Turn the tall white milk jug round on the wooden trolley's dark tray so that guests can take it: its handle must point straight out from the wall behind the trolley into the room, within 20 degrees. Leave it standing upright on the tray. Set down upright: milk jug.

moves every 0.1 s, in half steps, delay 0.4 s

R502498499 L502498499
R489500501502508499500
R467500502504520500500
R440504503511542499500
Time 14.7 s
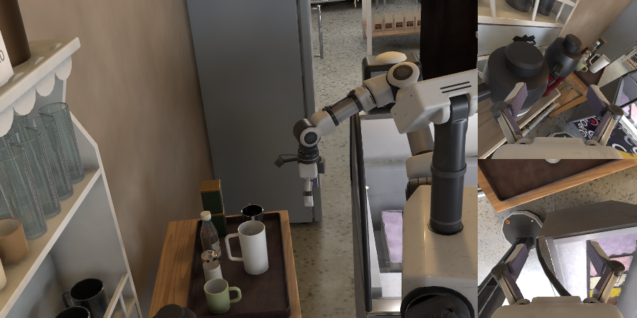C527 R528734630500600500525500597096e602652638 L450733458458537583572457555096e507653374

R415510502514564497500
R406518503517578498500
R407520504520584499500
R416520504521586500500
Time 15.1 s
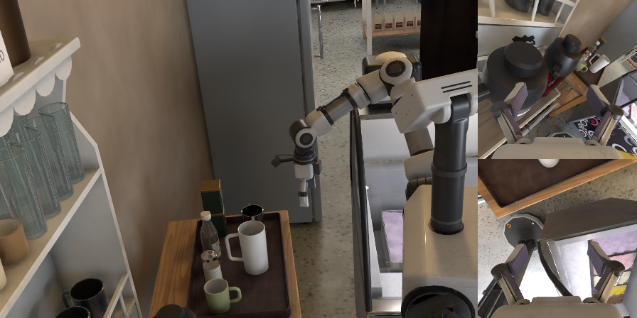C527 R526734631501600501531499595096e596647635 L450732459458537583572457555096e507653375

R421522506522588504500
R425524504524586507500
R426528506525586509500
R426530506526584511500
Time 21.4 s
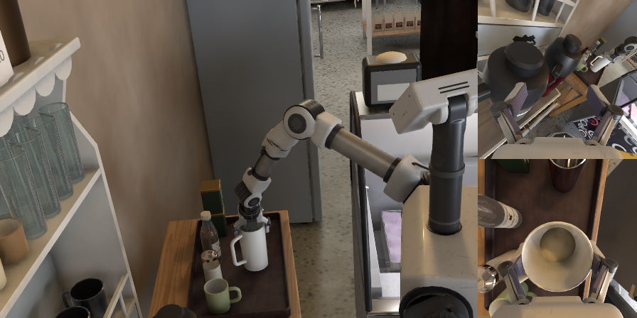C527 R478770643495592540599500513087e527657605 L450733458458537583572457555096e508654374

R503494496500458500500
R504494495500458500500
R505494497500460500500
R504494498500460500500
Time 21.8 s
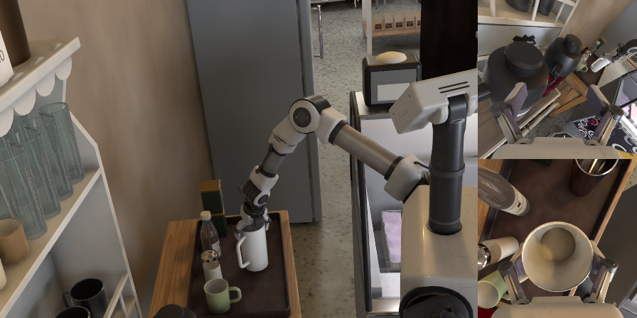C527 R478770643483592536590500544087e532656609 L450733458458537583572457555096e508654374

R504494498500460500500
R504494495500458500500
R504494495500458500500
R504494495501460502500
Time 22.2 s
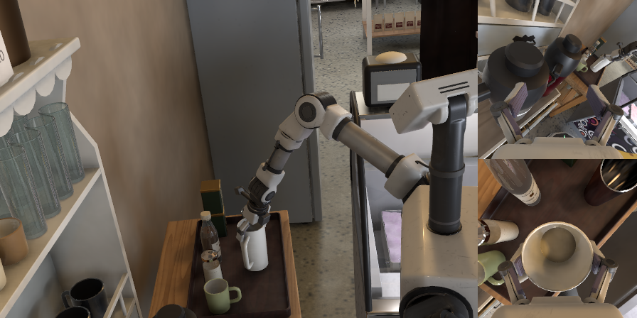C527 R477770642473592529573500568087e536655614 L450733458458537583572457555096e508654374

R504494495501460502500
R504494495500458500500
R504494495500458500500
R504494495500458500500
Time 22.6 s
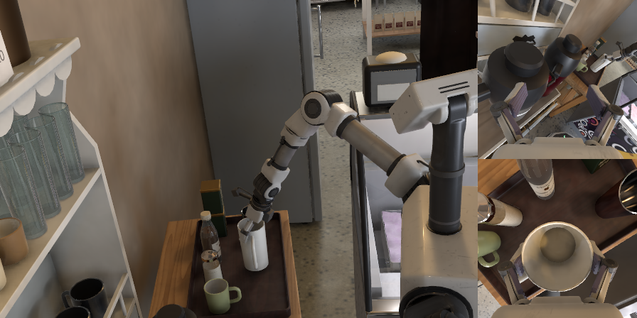C527 R477770642467592521554500584087e541656619 L450733458458537583572457555096e508654374

R504494495501458502500
R504494495501456502500
R504492495500456500500
R504492495500458500500
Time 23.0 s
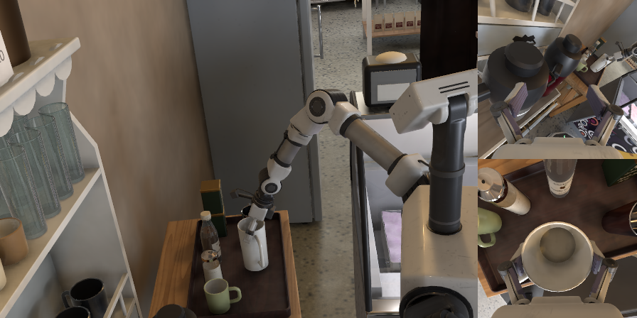C527 R477770642462592511528500596087e545657623 L450733458458537583572457555096e508654374

R503492496500458500500
R503494496501458502500
R503492496501458502500
R505494497503458501500
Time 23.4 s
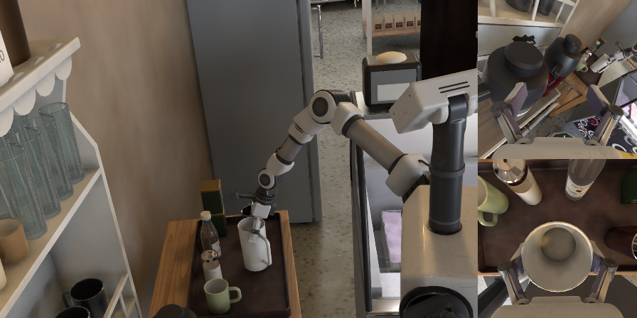C527 R477770642460592499499501600087e547659626 L450733459458537583572457555096e508654374

R505494497502458499500
R504494498500458500500
R503492496501458502500
R504494498503458501500
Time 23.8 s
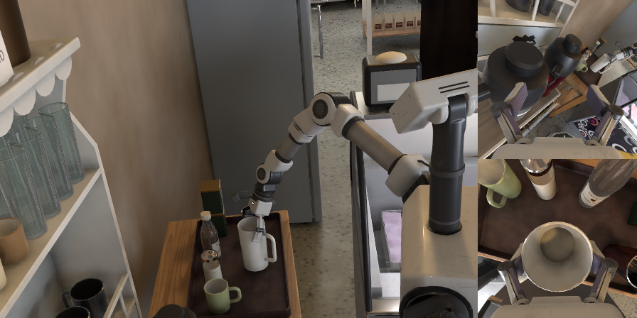C527 R477770641462591486467501594087e547661627 L450733459458537583572457555096e508654374

R504498498503462501500
R505504497500468500500
R505508497500478500500
R504508498500486500500
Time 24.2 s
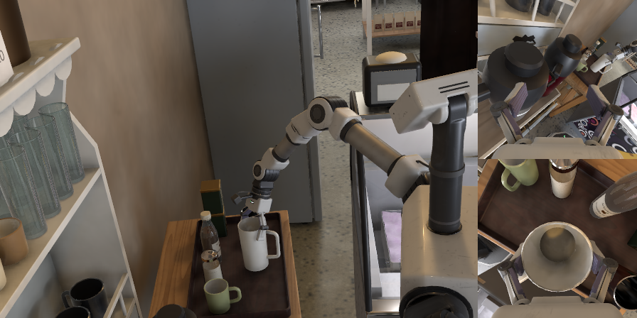C527 R477770641467592477444501583087e545664627 L450733459458537583572457555096e508654374

R502506499
R504504498502496499500
R504500498
R504498498500500500500
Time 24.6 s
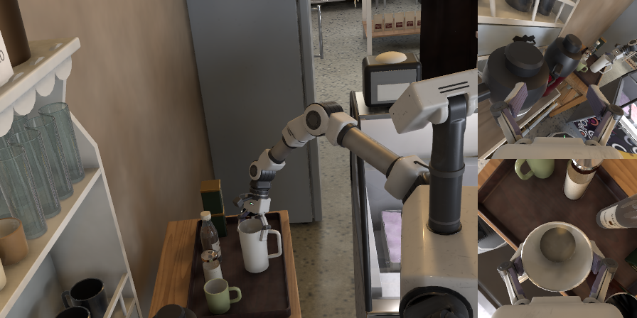C527 R478772641473592470426500567087e542668626 L449733459458537583572457555096e508654374

hold
hold
R504502498500500500510
hold
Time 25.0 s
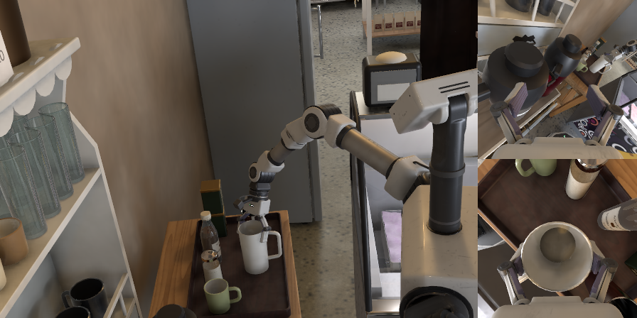C527 R478773641474592470424500565087e541669626 L450733458458537583572457555096e508654374

hold
R502498499
R502496499
R505486502
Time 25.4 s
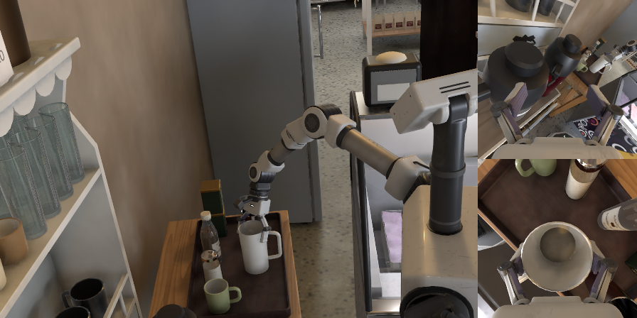C527 R478774641474592470424500565090e541669626 L450733458458537583572457555096e507653374

R508474507
R514456513
R518442517
R523428522
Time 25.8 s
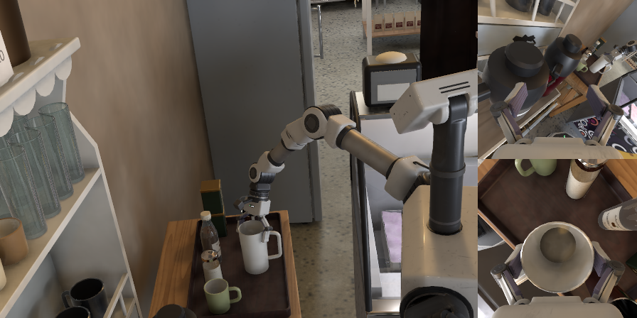C527 R478774641474592470424500566096e541670626 L450733458458537583572457555096e507653374

R527422524
R526416527
R525418525
R520430521
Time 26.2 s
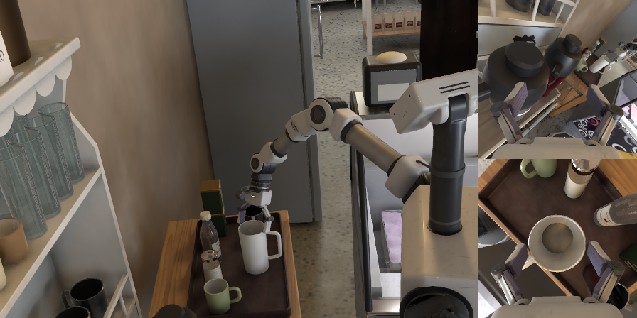C527 R480765644474592470425500566096e546665628 L450733458458537583572457555096e507654374

R517450514
R511472508
R504488503
hold
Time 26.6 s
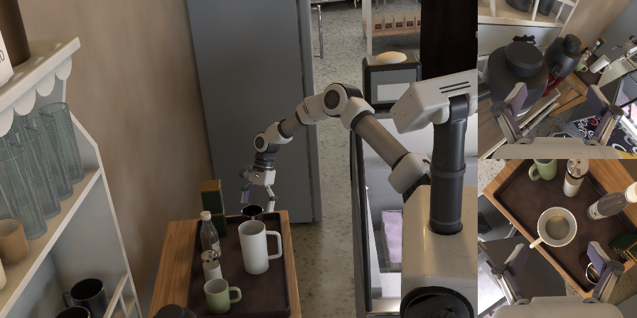C527 R485749649473592470425500566096e556658630 L450733458458537583572457555096e507654374

hold
hold
hold
hold
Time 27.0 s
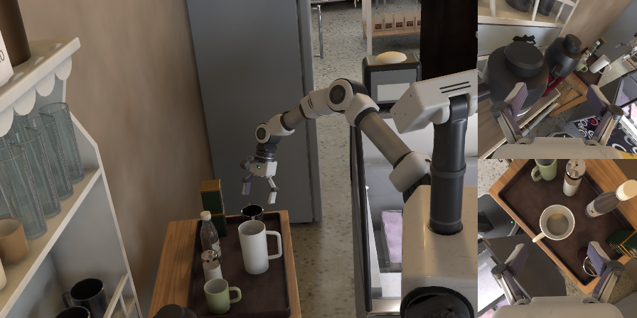C527 R486744651474592470425500566096e560655631 L450733458458537583572457555096e507653374

R503496496
R502498495
hold
R503498496
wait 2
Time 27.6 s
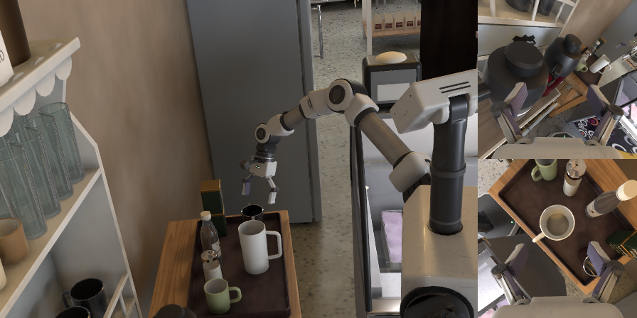C527 R486744651474592470425500566096e560655631 L450733458458537583572457555096e507653374

hold
hold
hold
hold
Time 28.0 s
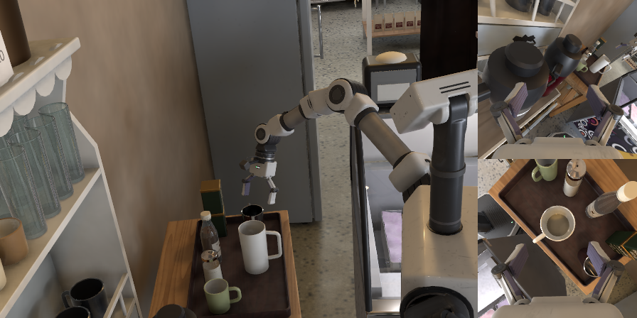C527 R486744650474592470424500566096e560655631 L450733458458537583572457555096e507653374

hold
hold
hold
hold
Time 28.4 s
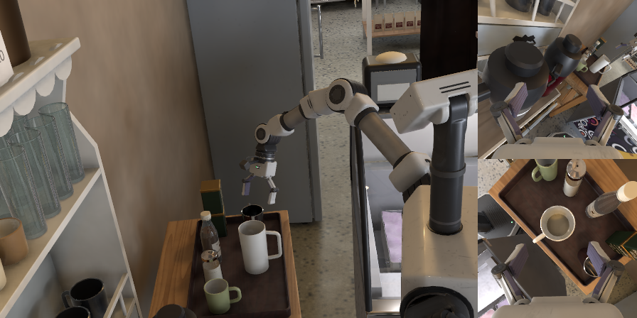C527 R486744650474592470424500566096e560655631 L450733458458537583572457555096e507653374

hold
hold
hold
hold
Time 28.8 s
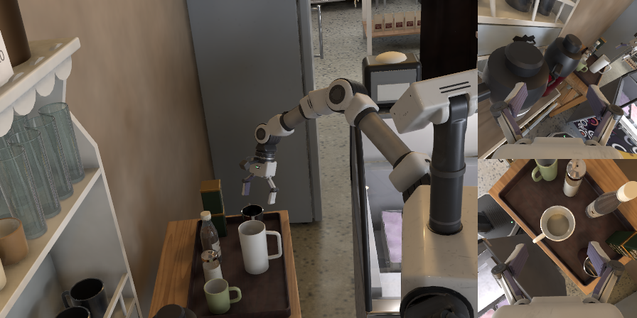C527 R486744650474592470424500566096e560655631 L450733458458537583572457555096e507653374

done
